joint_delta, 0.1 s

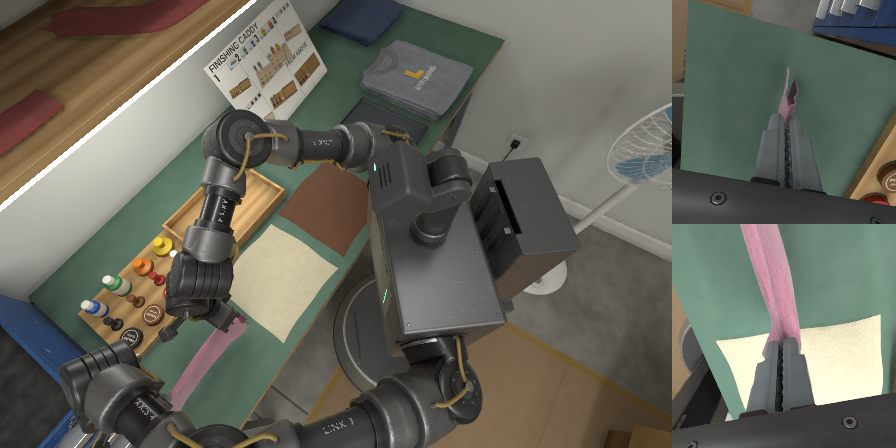R joints 125 -11 -115 82 -63 38 133, 506 41 141, 0 0 -100, 79 -62 0, 2. L joints 120 15 -125 73 -73 35 17, 631 200 142, 0 0 -100, 79 -61 0, 2. Torso joints 589. Base. Camera 237 248 958, -1 -46 -89, -99 10 -4

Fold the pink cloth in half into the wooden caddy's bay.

R521540518580511487470499 L534543527631509476656498 B500500500
